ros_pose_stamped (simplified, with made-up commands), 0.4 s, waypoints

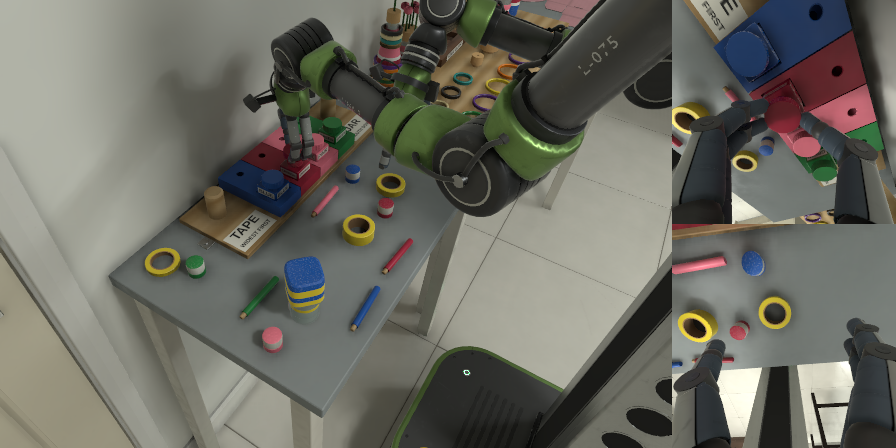R 423 -78 112, 0 0 -100, 0 -100 0, 126, tips 0 -75 145, 12 74 147, -12 74 147. L 594 36 93, -2 2 -100, 81 -58 -3, 31, tips 0 25 144, 12 -24 146, -12 -24 146. Base. Camera 135 650 689, 35 -59 -72, -84 -53 3
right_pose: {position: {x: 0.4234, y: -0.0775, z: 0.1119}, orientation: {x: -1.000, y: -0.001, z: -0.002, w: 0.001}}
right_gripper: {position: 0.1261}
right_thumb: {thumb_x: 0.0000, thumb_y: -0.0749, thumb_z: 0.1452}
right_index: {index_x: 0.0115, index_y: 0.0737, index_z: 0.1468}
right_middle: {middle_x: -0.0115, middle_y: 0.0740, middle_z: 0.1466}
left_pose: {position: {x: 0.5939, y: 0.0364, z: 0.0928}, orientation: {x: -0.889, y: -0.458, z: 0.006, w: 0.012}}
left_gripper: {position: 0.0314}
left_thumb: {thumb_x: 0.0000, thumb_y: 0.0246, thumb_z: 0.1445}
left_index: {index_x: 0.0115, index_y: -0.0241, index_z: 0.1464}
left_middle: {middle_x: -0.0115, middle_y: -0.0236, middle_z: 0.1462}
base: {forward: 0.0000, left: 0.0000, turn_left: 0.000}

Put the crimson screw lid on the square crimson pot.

right_pose: {position: {x: 0.4235, y: -0.0774, z: 0.1122}, orientation: {x: -1.000, y: 0.000, z: -0.003, w: 0.001}}
right_gripper: {position: 0.1028}
right_thumb: {thumb_x: 0.0000, thumb_y: -0.0586, thumb_z: 0.1452}
right_index: {index_x: 0.0115, index_y: 0.0585, index_z: 0.1467}
right_middle: {middle_x: -0.0115, middle_y: 0.0584, middle_z: 0.1466}
left_pose: {position: {x: 0.5939, y: 0.0366, z: 0.0817}, orientation: {x: -0.889, y: -0.458, z: 0.006, w: 0.012}}
left_gripper: {position: 0.0159}
left_thumb: {thumb_x: 0.0000, thumb_y: 0.0132, thumb_z: 0.1413}
left_index: {index_x: 0.0115, index_y: -0.0120, index_z: 0.1432}
left_middle: {middle_x: -0.0115, middle_y: -0.0143, middle_z: 0.1439}
base: {forward: 0.0001, left: 0.0002, turn_left: 0.000}
